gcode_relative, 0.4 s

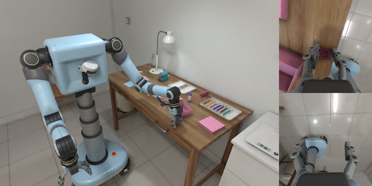R 507 -241 20, -5 0 -100, 0 -100 0, 104. L 508 412 14, 18 8 -98, 18 -98 -5, 38. Camera 1073 -269 755, -71 49 -50, 57 82 -1

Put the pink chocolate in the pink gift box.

T2 G91 G1 X-11.0 Y14.8 Z49.5 A0.0 B0.0 C-4.5 S35.4
